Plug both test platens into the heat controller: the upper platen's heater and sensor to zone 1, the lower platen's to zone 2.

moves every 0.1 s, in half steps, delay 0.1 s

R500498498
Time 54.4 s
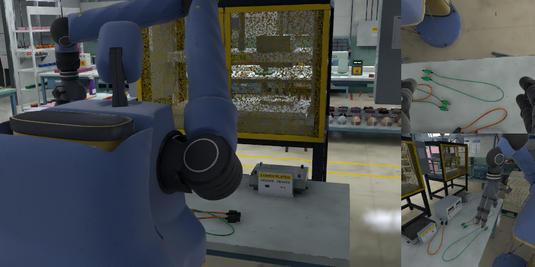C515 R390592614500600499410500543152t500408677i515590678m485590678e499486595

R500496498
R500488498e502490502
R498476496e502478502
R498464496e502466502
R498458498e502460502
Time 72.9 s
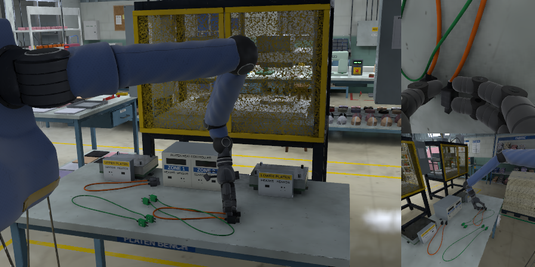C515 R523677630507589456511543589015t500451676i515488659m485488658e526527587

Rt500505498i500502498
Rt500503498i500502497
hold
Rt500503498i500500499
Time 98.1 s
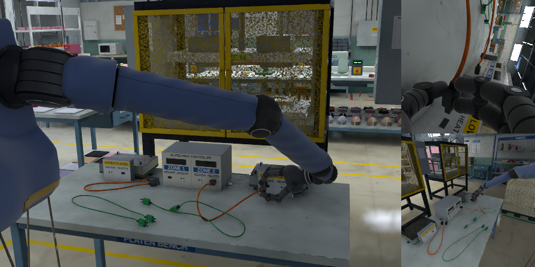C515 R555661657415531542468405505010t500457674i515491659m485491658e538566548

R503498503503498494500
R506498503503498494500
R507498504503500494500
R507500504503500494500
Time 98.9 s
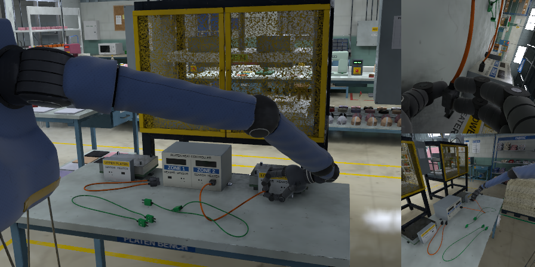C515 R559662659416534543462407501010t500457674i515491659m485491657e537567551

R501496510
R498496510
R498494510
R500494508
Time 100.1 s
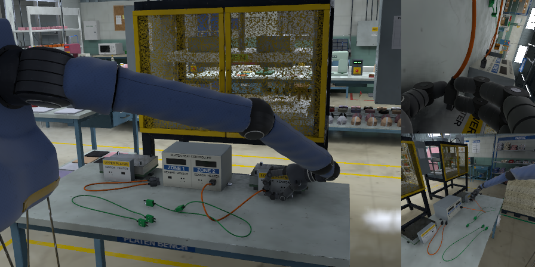C515 R560663663416535543463407503010t500458674i515489659m485491661e534570557

Ri500489492m500487490
hold
Ri500511508m500496494
Rm500495494
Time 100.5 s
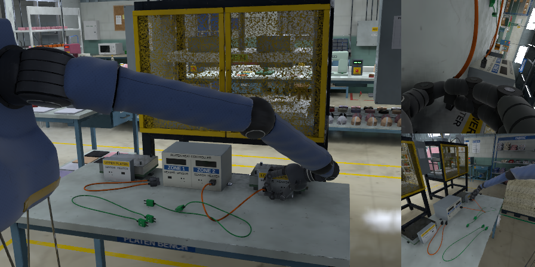C515 R560662663416535542462407502004t500458674i515479650m485491662e535569556

R496492501i500513510m500493493
R497492506i500514511m500488490
R498492510i500514511m500486489
R498492513
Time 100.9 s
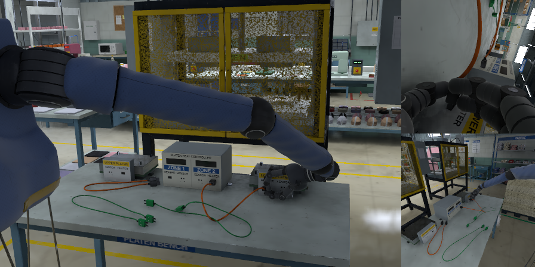C515 R560662663416535542462407503005t500462674i515484653m485495663e534569556

R498494516
R497496517504500499500
R495496518
Ri500500504m500488490
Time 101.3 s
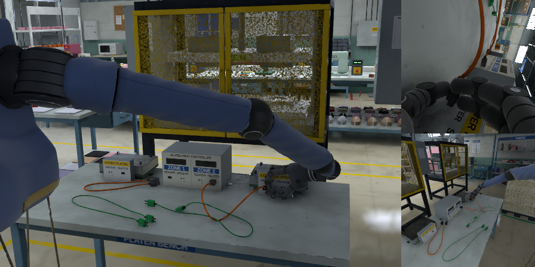C515 R561662664417535543462407503006t500462673i515487653m485495663e534570558

Ri500497503m500486489
Ri500494501
Ri500495501
Ri500500504m500486489
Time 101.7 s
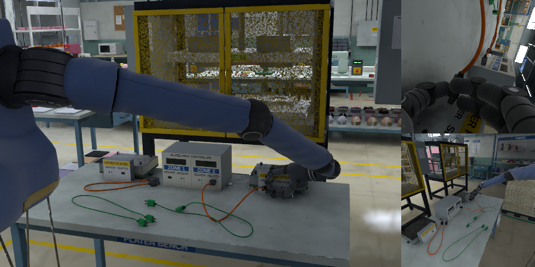C515 R561662665417535543462407503005t500461673i515484654m485494662e533571560

Ri500504505m500487488
hold
Ri500505500m500499500
Ri500507500m500499502
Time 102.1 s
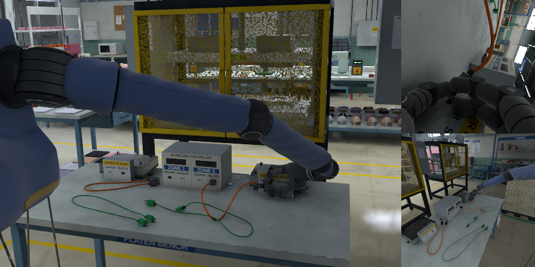C515 R560662667417535543462407501000t500465672i515485658m485488656e533571560

Rt500504499i500504499m500505507
Ri500501500m500507508
Ri500498500m500509508
R493494490m500509505
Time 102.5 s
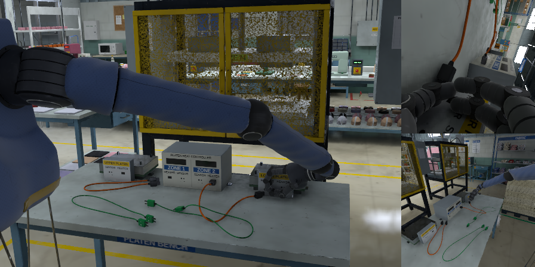C515 R561662666417535543462407501000t500472671i515490658m485487659e533571560

R489494480m500505500
R487494471m500499496
R484494471m500494495
R481492477m500494496
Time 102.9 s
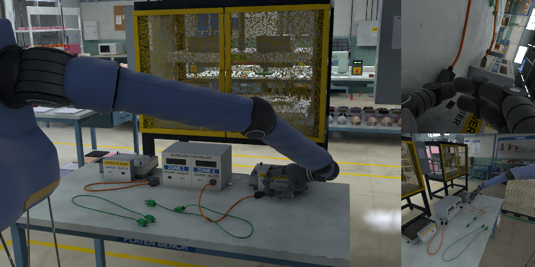C515 R559662663417535543462407501000t500473670i515488658m485494662e535569555

R476490484
R479490490
hold
hold
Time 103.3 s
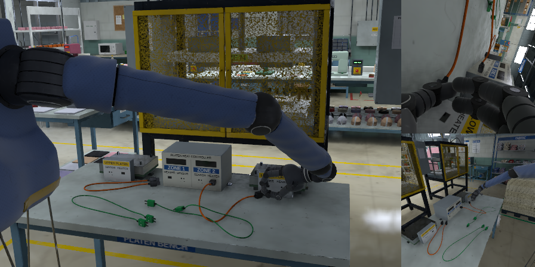C515 R556662660417535543462407501000t500473670i515488658m485489658e538564549

hold
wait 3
R497494497
hold
hold
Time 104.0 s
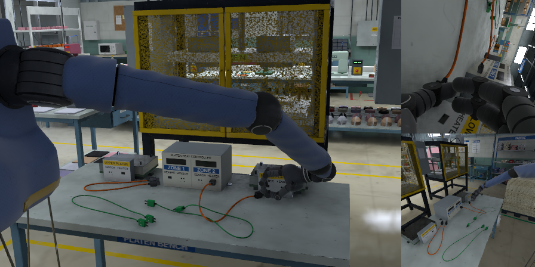C515 R556661659417535543462407501000t500473670i515488658m485488658e538564548

R494488494495502491500
R492482488489506486500
R491478484488508481500
R489482486485508481500
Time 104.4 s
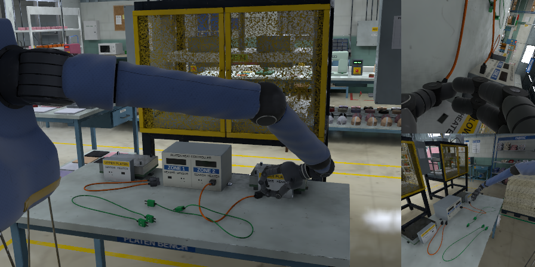C515 R556660659419540543458410505000t500473670i515488658m485488658e540557546

R490482487485508481500
R492484488485508481500
R490486490485508478500e506450489
R489484494482510475500e505452487
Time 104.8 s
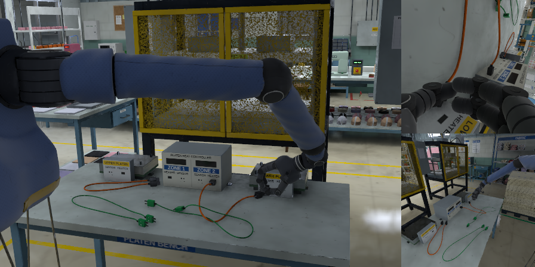C515 R554658656428554543447417517000t500473670i515488658m485488658e543541541

R487484493480510473500e503454489
R486486497477512470500e500458494
R484492507473516462500e499466501
R483496517470518457500e497478514
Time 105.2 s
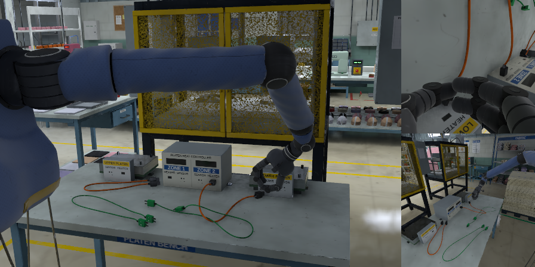C515 R553656655447575540434434535000t500473670i515488658m485488658e544530535

R482504525467520454500e496490534
R482508531467520454500e491502558
R482508533466520455500e488502580
R483510535466520455500e477496610
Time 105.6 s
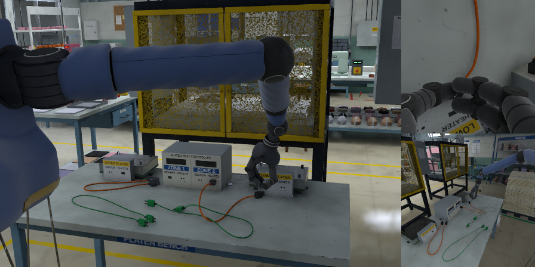C515 R551658660479594527424467556000t500473670i515488658m485488658e543527538

R482512536464520457500e467490633
R482510536466520458500e456500649
R482510533466520461500e445504657
R484512532466520464500e431506665
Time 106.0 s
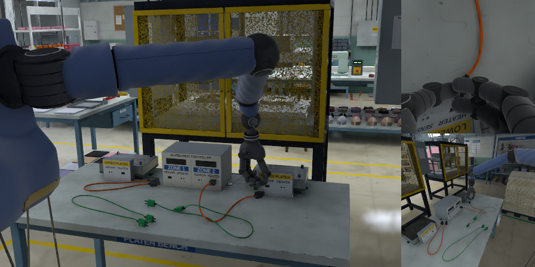C515 R549661666510599504429504570000t500473670i515488658m485488658e538525561

R484514532467518465500
R485510531468516469500
R485510522474514475500
R487508515479510481500
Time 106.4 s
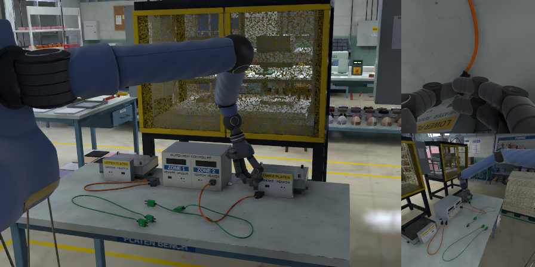C515 R548664671530593480442534574000t500473670i515488658m485488658e524526591

R490504507489506488500
hold
hold
hold
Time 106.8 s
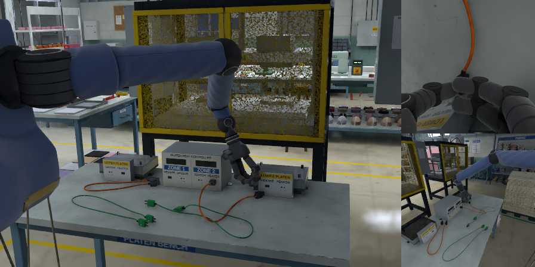C515 R547665673535590473447543573000t500473670i515488658m485488658e516529603

R497498500
hold
R497498500
R497498500
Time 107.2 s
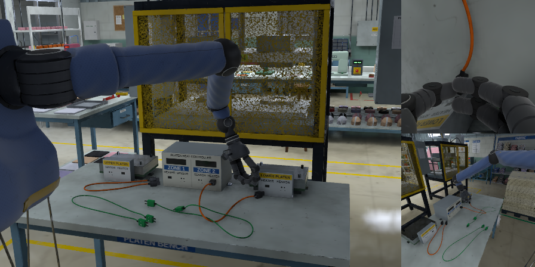C515 R547665673535589473447543573000t500473670i515488658m485488658e515530604

R499498499
hold
hold
hold
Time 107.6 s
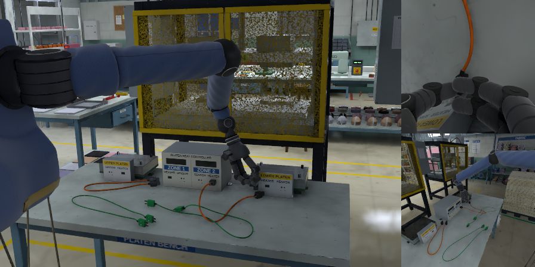C515 R547665673535590473447543573000t500473670i515488658m485488658e515530604

Rt500482502
hold
Rt500482501
Rt500491500
hold
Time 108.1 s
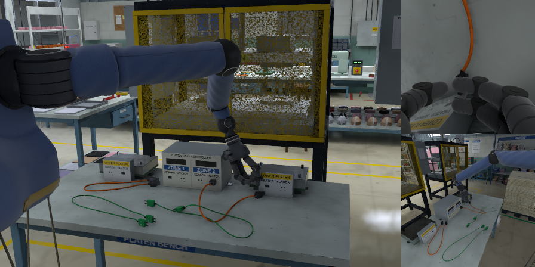C515 R547665673535590473447543573010t500456672i515488658m485488658e515530604

hold
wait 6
R496494498
hold
hold
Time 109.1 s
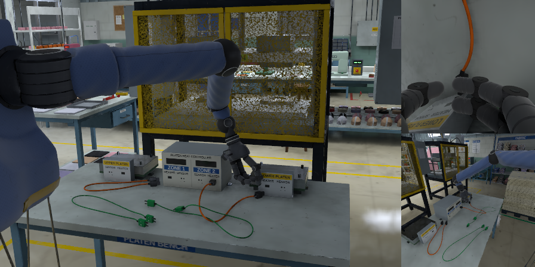C515 R547665673535590473447543573014t500452672i515488658m485488658e515530604

hold
R499516496
R499534493500498500500
R499540493
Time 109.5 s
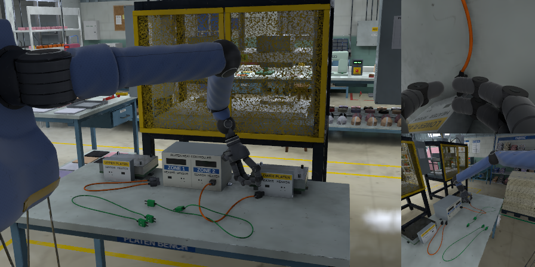C515 R547668673535589473447543573014t500452672i515488658m485488658e515531604

R499532496
R497526497
R499522499
R503518497
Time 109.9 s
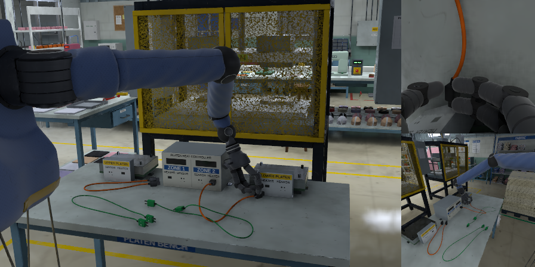C515 R547675672535589473447543573014t500451672i515488658m485488658e514536605

R506512497t500503498
hold
R500498497m500499500
R497496497
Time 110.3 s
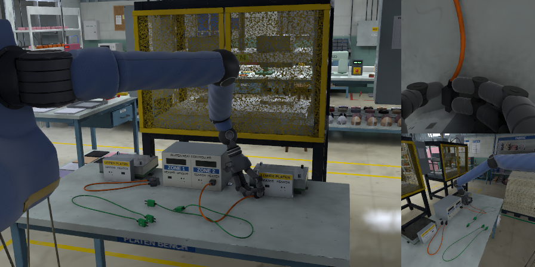C515 R548678672535590473447543573014t500452671i515488658m485488658e514538605

Rt500502499m500498500
Rm500497499
Rt500504500
Rt500518498m500497498
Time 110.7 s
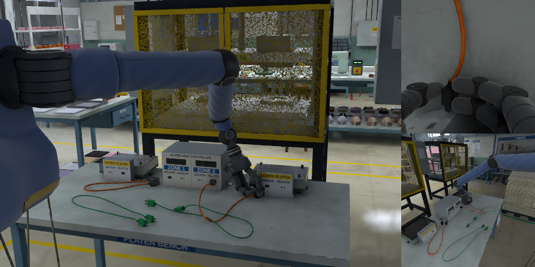C515 R548677672536590473446543573014t500452670i515488658m485488658e514538605

Rm500497497
hold
Rm500494494
Rt500514497m500491493
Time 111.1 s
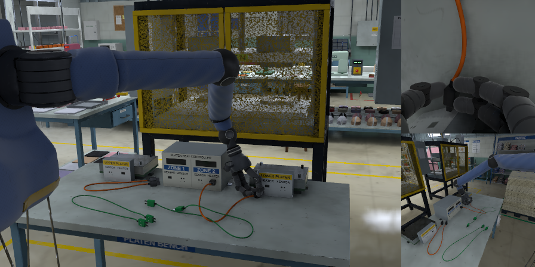C515 R548677672536589473447543573011t500456671i515489659m485491660e514538605

Rm500488491
hold
hold
hold
R493484490503498503500e509490492
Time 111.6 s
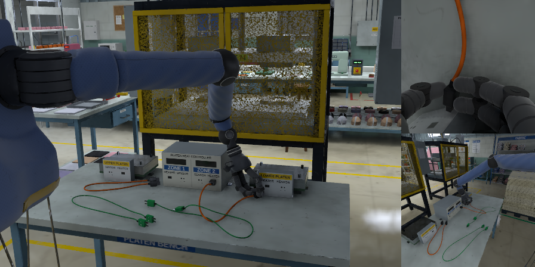C515 R548677672536589473447543573011t500456671i515489659m485490659e514538605

R491466479507496507500
R494448467512494516500
R494444464521490525500
R497450467526488530500
